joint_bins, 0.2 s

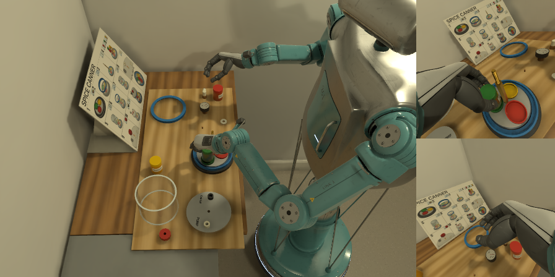R joints -12 31 -4 134 -7 -62 108, 446 -300 211, 71 41 -58, 50 -87 -1, 23, tips 15 28 124, 24 65 125, 6 66 125. L joints 43 14 -67 90 23 -57 59, 467 -53 93, -7 -32 -95, -96 27 -2, 35, tips 15 -19 124, 21 -69 125, 4 -69 125. Torso joints 438. Base. Camera 478 749 1180, -1 -62 -79, -100 3 -1

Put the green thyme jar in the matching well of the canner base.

128 128 128 128 128 128 128 60 128 128 128 128 128 128 128 128 128 127 127 128 124 127 131 127 53 128 128 128 128 128 128 128 128 128 128 128 128 128
